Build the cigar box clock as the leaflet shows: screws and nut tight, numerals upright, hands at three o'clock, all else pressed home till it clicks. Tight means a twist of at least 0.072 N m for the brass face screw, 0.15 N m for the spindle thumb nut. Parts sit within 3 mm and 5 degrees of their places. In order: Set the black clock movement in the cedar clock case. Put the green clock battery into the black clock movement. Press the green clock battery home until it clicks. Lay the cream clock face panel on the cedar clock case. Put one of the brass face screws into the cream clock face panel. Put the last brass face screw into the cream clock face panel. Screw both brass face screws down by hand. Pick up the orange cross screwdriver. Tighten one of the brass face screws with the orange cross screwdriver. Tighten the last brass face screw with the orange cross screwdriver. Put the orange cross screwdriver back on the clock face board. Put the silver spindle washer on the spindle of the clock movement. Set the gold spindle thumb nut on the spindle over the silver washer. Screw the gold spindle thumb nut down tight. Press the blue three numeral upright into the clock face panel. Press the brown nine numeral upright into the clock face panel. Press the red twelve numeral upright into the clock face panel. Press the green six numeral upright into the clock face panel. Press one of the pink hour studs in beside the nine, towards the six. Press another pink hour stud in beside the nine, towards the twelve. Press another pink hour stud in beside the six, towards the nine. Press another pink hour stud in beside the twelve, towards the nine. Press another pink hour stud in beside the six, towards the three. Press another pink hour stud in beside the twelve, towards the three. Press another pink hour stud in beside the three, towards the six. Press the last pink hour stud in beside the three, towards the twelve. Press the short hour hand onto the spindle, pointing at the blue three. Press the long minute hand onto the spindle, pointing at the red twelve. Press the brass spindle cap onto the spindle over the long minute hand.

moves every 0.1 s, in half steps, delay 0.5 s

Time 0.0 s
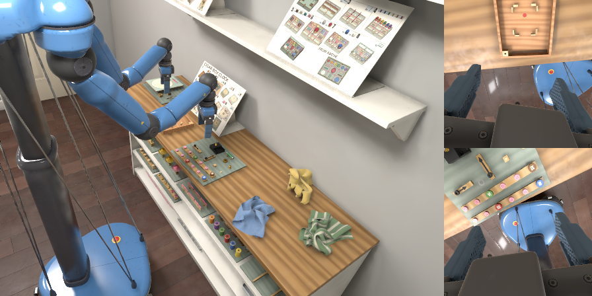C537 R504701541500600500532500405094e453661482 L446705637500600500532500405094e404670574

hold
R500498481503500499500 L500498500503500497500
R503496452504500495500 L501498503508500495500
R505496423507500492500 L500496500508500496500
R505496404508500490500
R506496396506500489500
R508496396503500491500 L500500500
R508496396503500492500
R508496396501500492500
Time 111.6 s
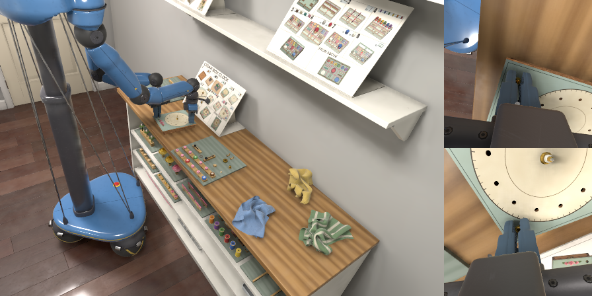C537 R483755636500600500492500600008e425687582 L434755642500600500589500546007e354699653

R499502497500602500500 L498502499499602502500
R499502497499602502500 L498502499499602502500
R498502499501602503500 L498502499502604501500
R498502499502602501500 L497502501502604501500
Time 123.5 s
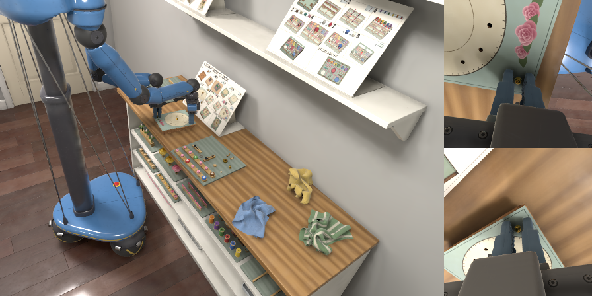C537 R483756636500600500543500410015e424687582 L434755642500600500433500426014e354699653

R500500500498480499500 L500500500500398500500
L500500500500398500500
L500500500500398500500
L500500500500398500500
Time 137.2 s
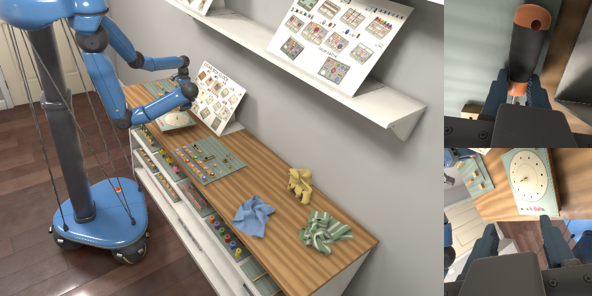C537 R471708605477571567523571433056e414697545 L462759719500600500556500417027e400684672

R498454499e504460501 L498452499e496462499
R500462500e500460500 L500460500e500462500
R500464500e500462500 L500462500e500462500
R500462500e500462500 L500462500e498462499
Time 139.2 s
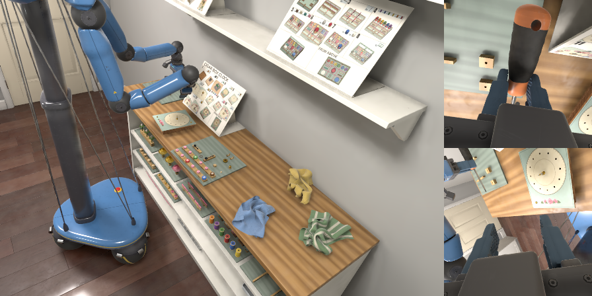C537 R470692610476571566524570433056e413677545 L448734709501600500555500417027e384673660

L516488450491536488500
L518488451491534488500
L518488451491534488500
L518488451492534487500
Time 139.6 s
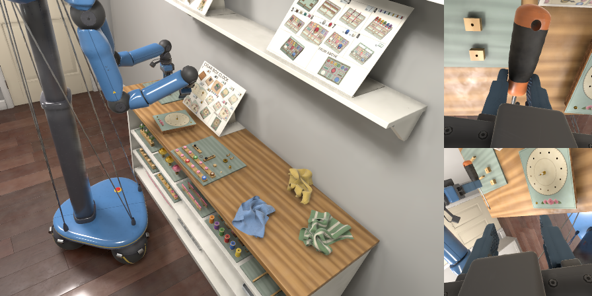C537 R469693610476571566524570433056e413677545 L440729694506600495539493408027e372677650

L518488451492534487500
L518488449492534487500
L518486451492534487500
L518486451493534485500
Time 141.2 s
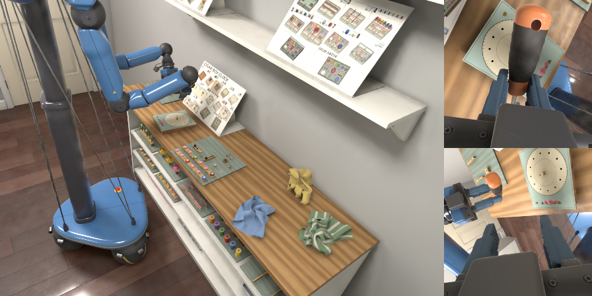C537 R470693610476571566524570433056e413677545 L456719648523587456432482429027e369678644

L516486450492530480500
L515486452494528481500
L512488460495524483500
L506492477497514490500
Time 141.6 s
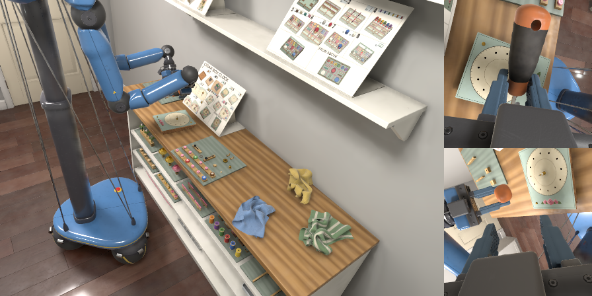C537 R470693610476571566524570433056e413677545 L460716638524581447417489445027e370678644

hold
L500498500498500499500
hold
hold
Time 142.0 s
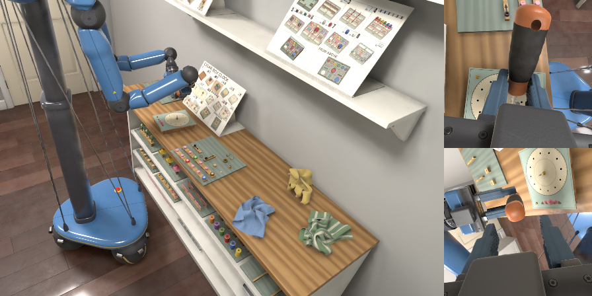C537 R470693610476571566524570433056e413677545 L463713628523575439406500465027e373678644

R492518516501500498500
R485538535
R481548546
R483548547
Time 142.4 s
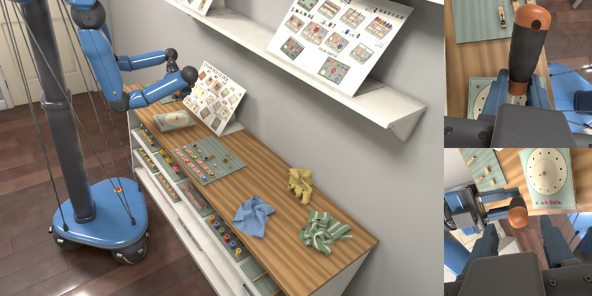C537 R470693610476571566524570433056e413677545 L463713627523574437406501467027e373678644

R486542539
R487532529
R493516514
R499504504
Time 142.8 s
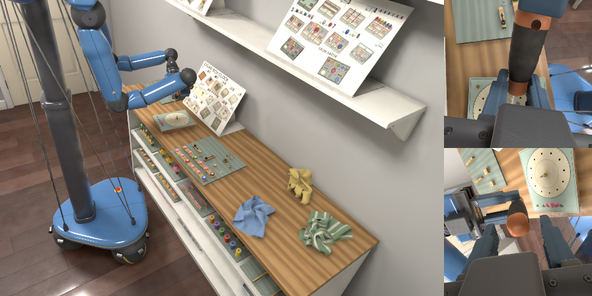C537 R467701618477571566525570433056e410677546 L463713627523575437406501466027e373678644

hold
R500498500502500501460
R500498500502500501460
R500500500500500500460
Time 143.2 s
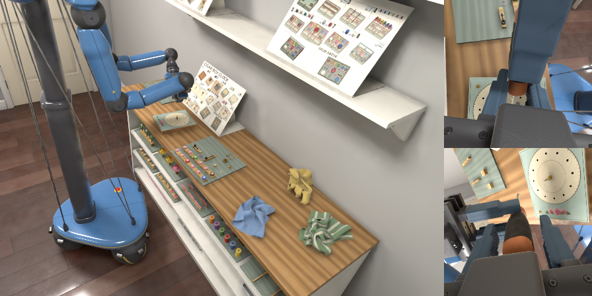C537 R464707624477571566525570433056e409677546 L463713627523574437406501466027e373678644

hold
R498500499500500500460
R498498499500500500462
R500498500 L500500500500500500500
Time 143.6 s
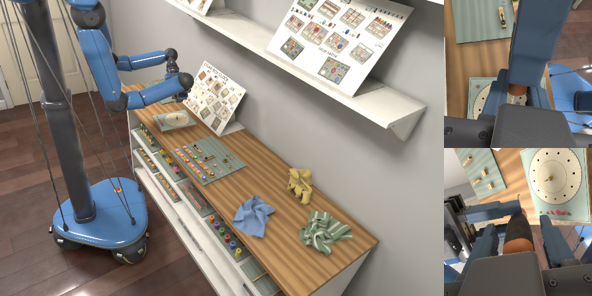C537 R465707623476571567524571434056e409677546 L463713627523575437406501466027e373678644

L500500500
hold
R500498500500502500500
hold
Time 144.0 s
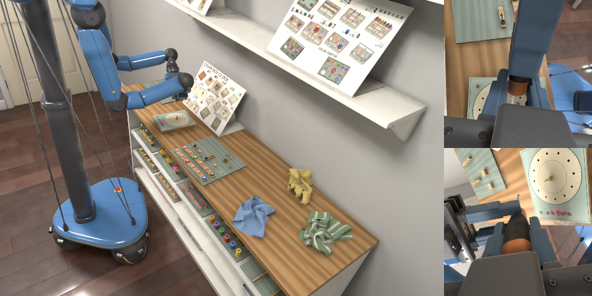C537 R464707623477571567525571434031e409677546 L463713627522574437406500467027e373677644

hold
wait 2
R501498498
hold
hold
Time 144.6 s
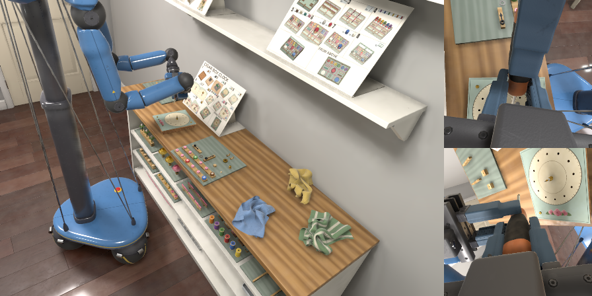C537 R464707623477571567525571434031e409677546 L463713627522574437406500467027e373677644

L500500500500500500519
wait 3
R500498500
hold
L499496504
L493476521
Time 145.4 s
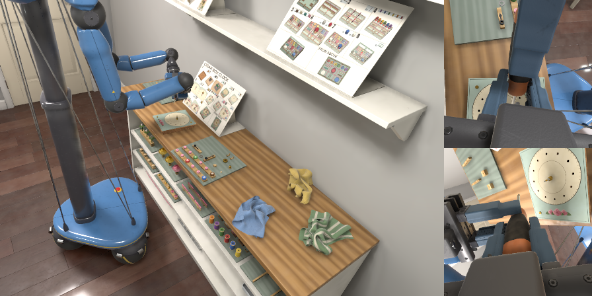C537 R465707623477571567525571434030e409677546 L463713627522574437405500467033e374677644

R497500501500498500500 L485454541501500498500
R487500508494488494500 L479444563503500492500
R474502514488478487500 L475446580507500486500
R469502516486474484500 L473452592509500480500
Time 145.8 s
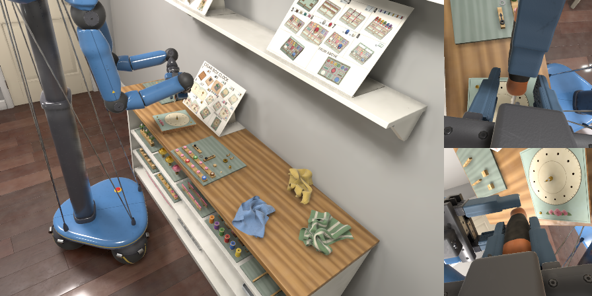C537 R465707623477571567524571434030e409677546 L463712628522574437406500467046e373677644

R468500518487472483500 L470458595509500476500
R468500518485470482500 L472460596510500474500
R469502516485470484500 L473460592510500474500
R469502516486470484500 L477466581511500476500
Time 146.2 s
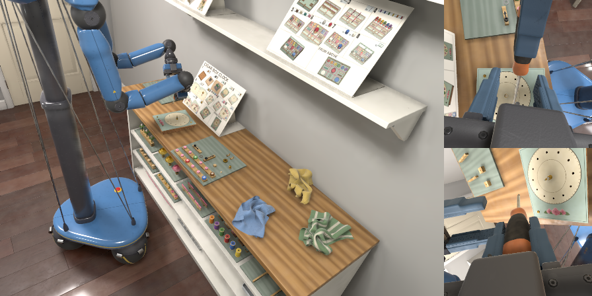C537 R462707625475575561534566433030e410677548 L459702640527575439406507467046e372678646

R468502518487470483500 L482474566509500482500
R470500519485472482500 L489486536503502491500
R470500517485472482500
R469500516487470483500 L500500500
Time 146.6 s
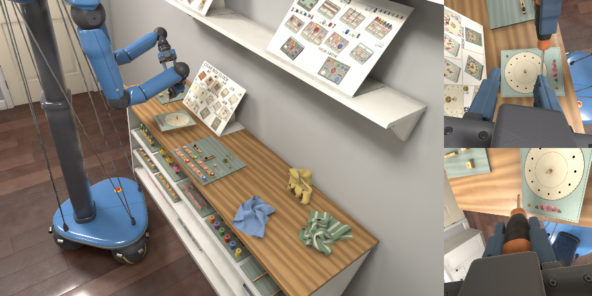C537 R455708629474585546556552436030e411676551 L453692662541572444409527468046e369678648

R468500518487470483500
R470500519487470483500
R470500519489470483500
R469500521490470481500
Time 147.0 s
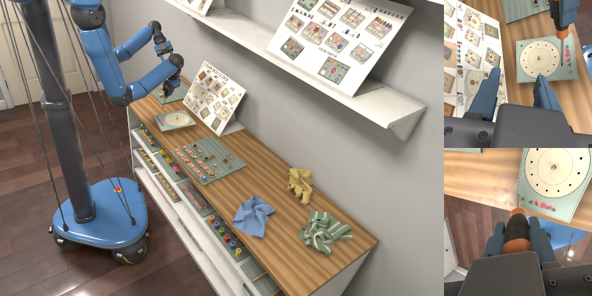C537 R448708633478592531576536446030e411676556 L450689671547570447412536470046e370678650

R470500519488470481500
R472500520487470483500
R474502518486472484500
R481514510488478487500
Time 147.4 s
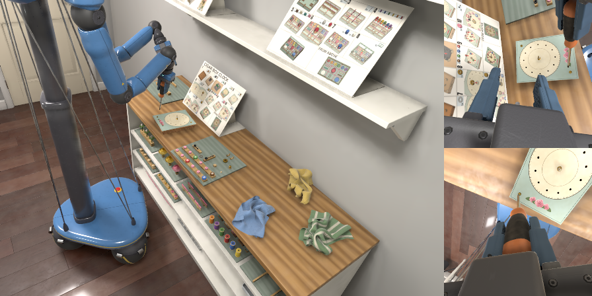C537 R440709638486598516592518466030e410675562 L450689670547570447412536470046e370678650

R490522505491484490500
R497516501495490496500
hold
R501500498500500500500
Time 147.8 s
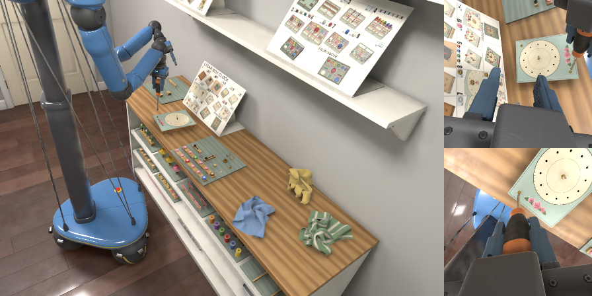C537 R434709642497600504599503486030e408673567 L450689670547570447412536470046e370678650

hold
R498502499
R497514501499492502500
R499528502501484503500
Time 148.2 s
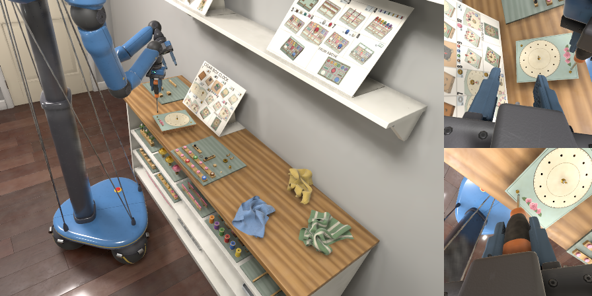C537 R434712642500600500600500492030e407673569 L450689670547570447412536470046e370678650

R500526500502488501500
R501522498
R500516500500498500500
R500514500500502500500
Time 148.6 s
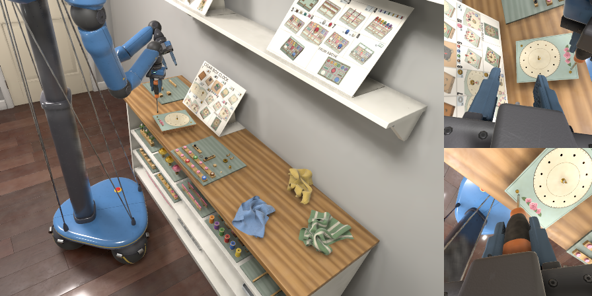C537 R433715642500600500600500496030e407673569 L450689670547570447412536470046e370678650

R498512499500512500500
R499512497500522500500
R501512498499526502500
R501512498499528502500
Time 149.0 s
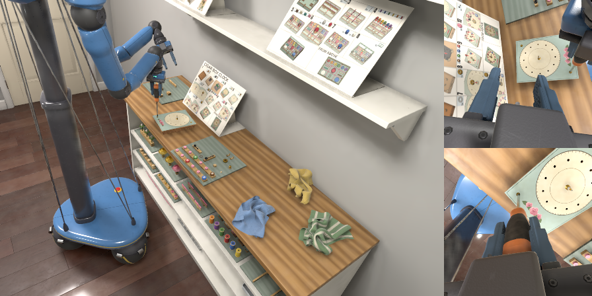C537 R433719642499600500600501500030e407673568 L450689670547570447412536470046e370677650

R500510500499528502500
R499510497500528500500
R499510497500530500500
R499510497500530500500
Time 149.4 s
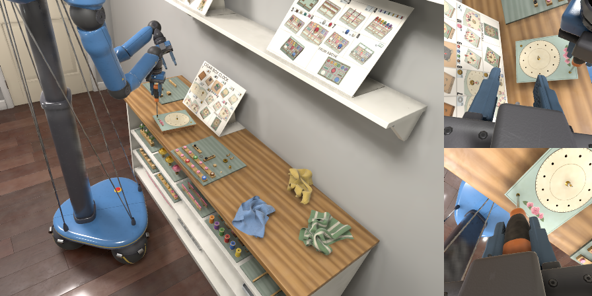C537 R434719642500600501599501484030e407673568 L450689670547570447412536470046e370677650

R498510499499530502500
R498510499499530502500
R500510500499528502500
R501510498502528501500
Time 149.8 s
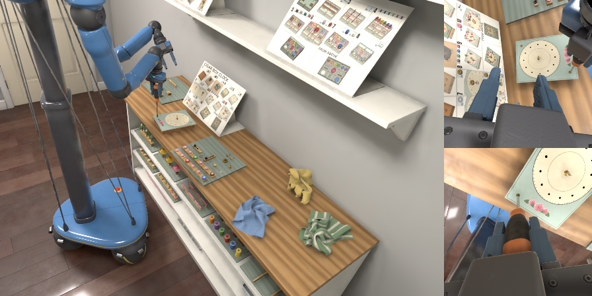C537 R434719642500600501594500466030e407673568 L450689670547570447412536470046e370678650

R499510497502530501500
R499510497499530502500
R499510497499520502500
hold
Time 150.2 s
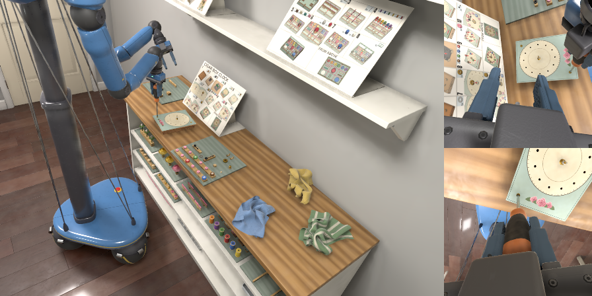C537 R434719642500600501584500445031e407673568 L450689670547570447412536470046e370678650

hold
R500508500500492500500
R500504500500482500500
R501488498
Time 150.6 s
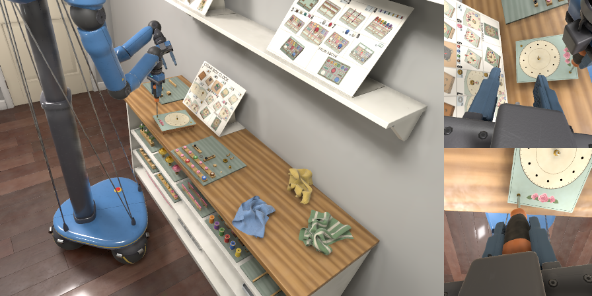C537 R433719642500600501574501433031e407673567 L450689670547570447412536470046e370678650

R503468499499498502500
R518450498499512502500
R538448495500526500500
R564466489498530499500
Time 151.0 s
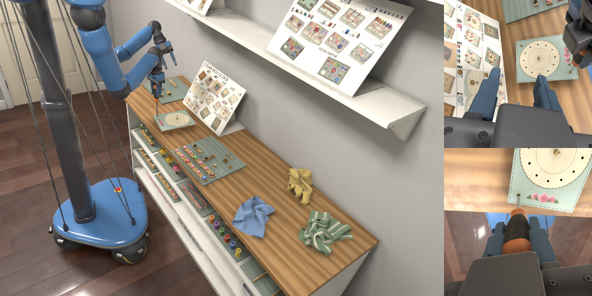C537 R433719642500600501578501438030e406673567 L450689670547570447412536470046e370678650

R588488487498530499500
R598498487500530500500
R598498487501530498500
R597498486501530498500
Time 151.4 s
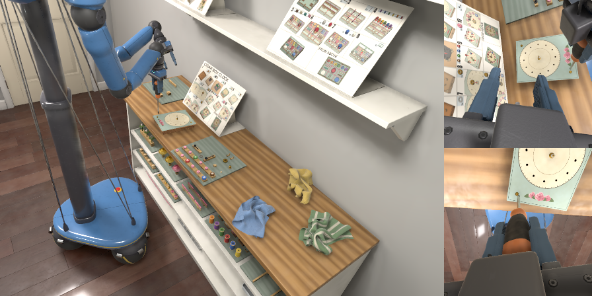C537 R438710642500600502573501431030e409672569 L450689670547570447412536470046e370678650

R597498486501532498500
R596498488501530498500
R588502487500528500500
R558514491500522500500
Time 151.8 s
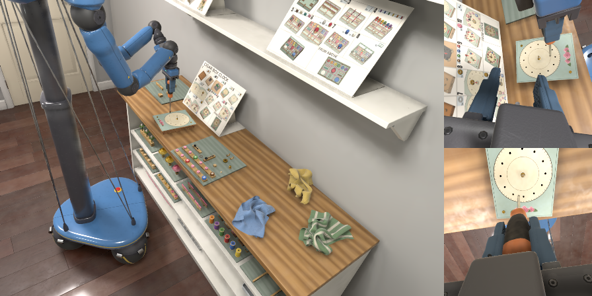C537 R458709639500600501555501416030e417670572 L450689670547570447412536470046e370678650

R529524496501512498500
R509516499
R498504499 L498498499
R496498499500500500500
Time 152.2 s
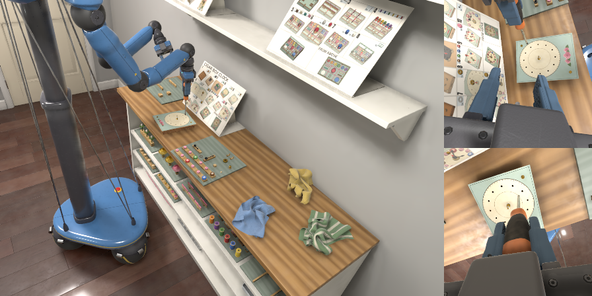C537 R481709635500600501532501405030e428665576 L450689670547570447412536470046e370678650

hold
R500502500500504500500
R499512502500514500500
R499522502499524497500
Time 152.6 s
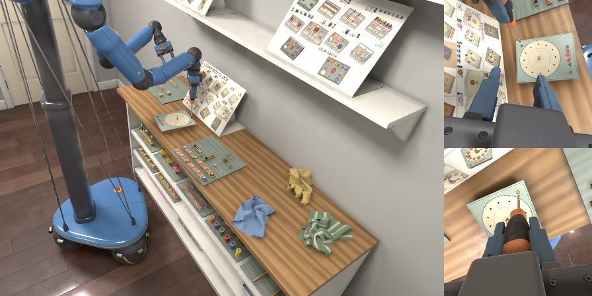C537 R483712635501600501529501404030e429664576 L450689670547570447412536470046e370678650

R499524502499520497500
R497522501500510500500
R498518499
R500516500500504500500
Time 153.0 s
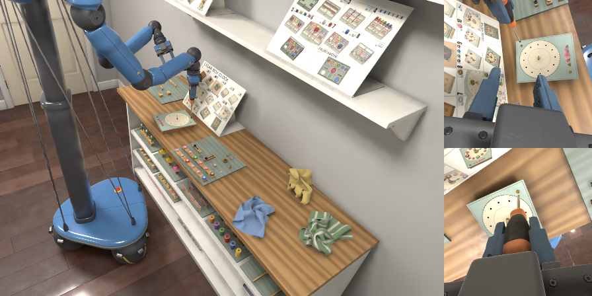C537 R483714635501600501522501402030e429664576 L450689670547570447412536470046e370678650

R500510500500512500500
R499508497500522500500
R499508497500526500500
R501508498500528500500
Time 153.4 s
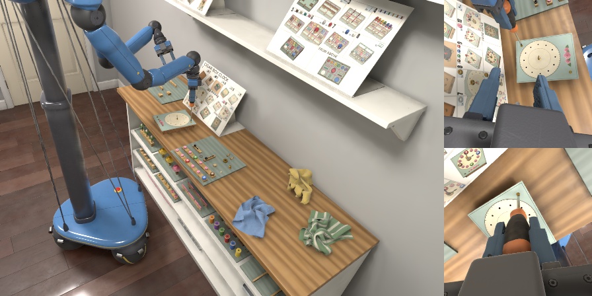C537 R483719636502600501514501401030e429664576 L450689670547570447412536470046e370678650

R500506500500528500500
R498506499500528500500
R499506497500528500500
R499506497500528500500
